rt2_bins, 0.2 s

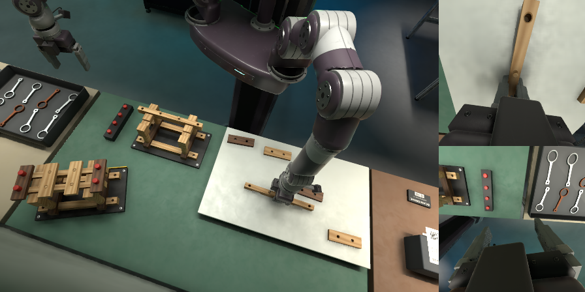R 510 -395 224, 0 0 -100, 64 -77 0, 94. L 308 425 12, 0 1 -100, -92 -39 0, 17. Base. Camera 650 388 819, -38 -28 -88, -67 74 5

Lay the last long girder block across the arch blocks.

0 128 128 128 128 128 128 0 128 128 128 127 128 128 227 128 128 128
